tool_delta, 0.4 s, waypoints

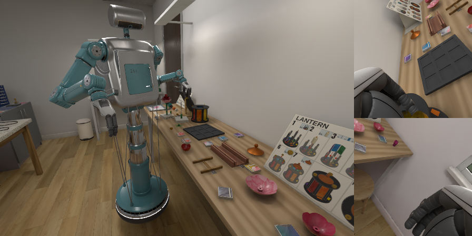R -282 257 632, 0 100 0, 58 0 -82, 30, tips 15 25 124, 21 69 125, 4 70 126. L 83 275 1452, -1 100 0, -68 0 73, 10, tips 15 -30 124, 15 -64 126, 7 -45 64. Base. Camera 499, -1 31 95, 100 3 0

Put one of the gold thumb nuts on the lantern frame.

R500500500500500500501t500500500i500500500m500500500 L458478516500500451490t501487497i502514496m500500500 B500500500
